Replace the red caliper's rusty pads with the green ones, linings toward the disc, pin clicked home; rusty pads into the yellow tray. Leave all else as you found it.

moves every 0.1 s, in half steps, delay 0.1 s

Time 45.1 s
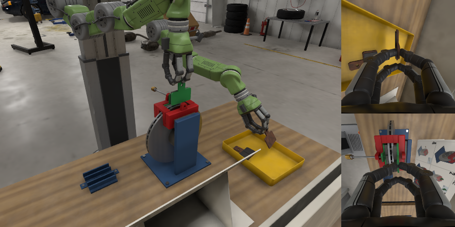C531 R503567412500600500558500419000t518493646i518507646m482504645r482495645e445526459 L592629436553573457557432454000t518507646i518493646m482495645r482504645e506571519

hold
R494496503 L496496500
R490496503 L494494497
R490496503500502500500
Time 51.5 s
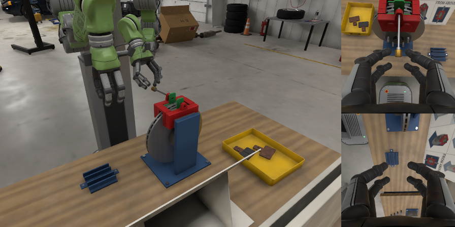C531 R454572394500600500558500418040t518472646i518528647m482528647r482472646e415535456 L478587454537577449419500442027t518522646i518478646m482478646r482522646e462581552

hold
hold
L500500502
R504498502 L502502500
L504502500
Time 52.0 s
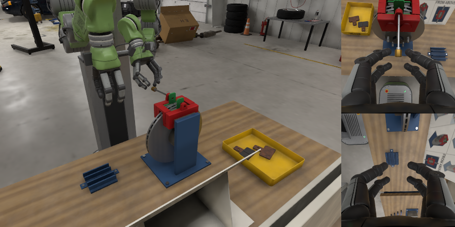C531 R454572394500600500558500418040t518472646i518528647m482528647r482472646e416535456 L478587455537577449419500442027t518522646i518478646m482478646r482522646e462581552

hold
hold
hold
L498506504t500499500i500502500m500502500r500498500
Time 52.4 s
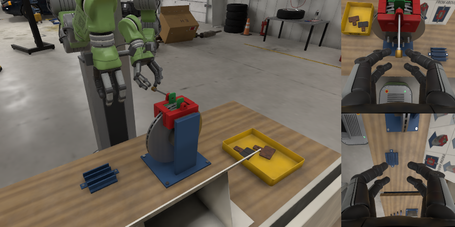C531 R455572394500600500558500418040t518472646i518528647m482528647r482472646e416535456 L478588454537577449419500442027t518522646i518478646m482478646r482522646e462581552

L498514504t500495499i500508498m500508498r500492498
L498520502t500499500i500502500m500502500r500498500
L500520502t500494498i500509497m500509497r500491497
L500520502t500499501i500500501m500500501r500500501
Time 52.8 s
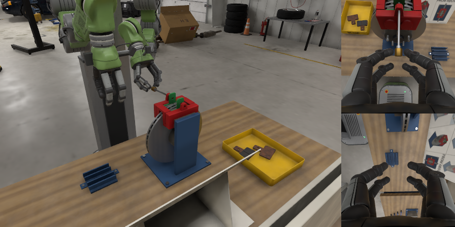C531 R454572394500600500558500418040t518472646i518528647m482528647r482472646e416535456 L478591454537577449419500442020t518519646i518482646m482483646r482518646e462582553

L498516502t500497501i500502501m500502501r500498501
L498510502502500500500t500498501i500501502m500501502r500499502
Lt500495500i500503501m500503501r500496501
Lt500499500i500499500m500505500r500495500
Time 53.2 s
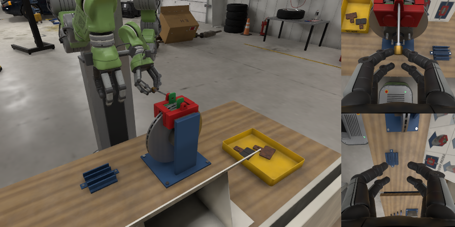C531 R454572394500600500558500418040t518472646i518528647m482528647r482472646e416535456 L478594454537578449419500442015t518516647i518484647m482485647r482515647e462583553

Lm500505500r500494500
Lt500501500m500506500r500494500
Li500501500m500505500r500495500
Li500501500m500506500r500495500
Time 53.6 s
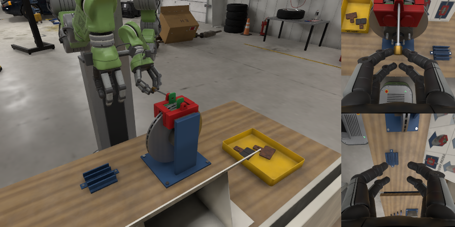C531 R454572394500600500558500418040t518472646i518528647m482528647r482472646e416535456 L478594454537578449419500442016t518516647i518483647m482491647r482508647e462583553

Lt500488496i500515494m500514493r500486493
Lt500477489i500530485m500528482r500472482
Lt500470483i500539475m500537471r500462471
Lt500472484m500536473r500464473
